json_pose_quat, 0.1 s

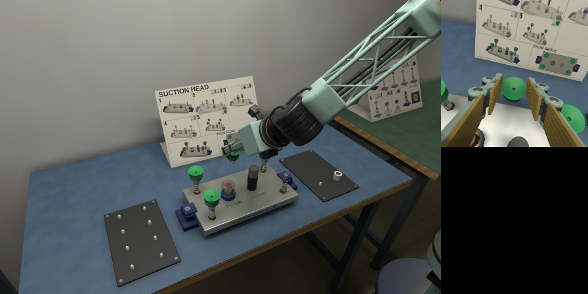R 748 -568 160, 3 -74 -67, -100 -3 -1, 48. Base. Camera 1161 93 707, -39 -72 -57, -88 47 1
{"arm": {"position": [0.748, -0.568, 0.160], "rotation": [0.278, 0.656, -0.637, 0.294], "gripper": 0.048}, "base": [0.000, 0.000, 0.000]}

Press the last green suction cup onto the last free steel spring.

{"arm": {"position": [0.723, -0.532, 0.189], "rotation": [0.265, 0.690, -0.604, 0.299], "gripper": 0.034}}
